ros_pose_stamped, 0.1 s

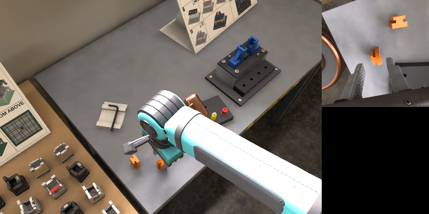R 609 -59 79, 0 0 -100, 96 -29 0, 38. Camera 428 200 823, 32 -44 -84, -81 -59 0
pose: {position: {x: 0.6085, y: -0.0595, z: 0.0794}, orientation: {x: 0.802, y: 0.598, z: -0.001, w: 0.002}}
gripper: {position: 0.0379}

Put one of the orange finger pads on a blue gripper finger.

pose: {position: {x: 0.6086, y: -0.0599, z: 0.0770}, orientation: {x: 0.800, y: 0.599, z: 0.000, w: 0.002}}
